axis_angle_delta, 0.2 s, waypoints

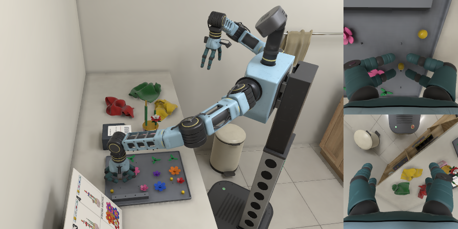R 345 -51 1189, 0 0 -100, 0 100 0, 112, tips 19 -66 131, 19 66 131, -19 66 131, -19 -66 131. L 416 615 854, 0 0 -100, 76 66 0, 18, tips 19 17 109, 19 -17 109, -19 -17 109, -19 17 109. Base. Camera -180 1256 1855, 40 -70 -59, -85 -53 6

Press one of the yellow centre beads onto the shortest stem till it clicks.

right position: 0.0 0.0 0.0; rotation: 0.82 -0.57 -0.03 0.1
left position: 0.1 0.0 -0.1; rotation: 0.93 -0.21 0.31 0.2; index: 0.0 0.0 0.0; middle: 0.0 0.1 0.0; ring: 0.0 0.0 0.0
base: 0.0 0.0 0.0
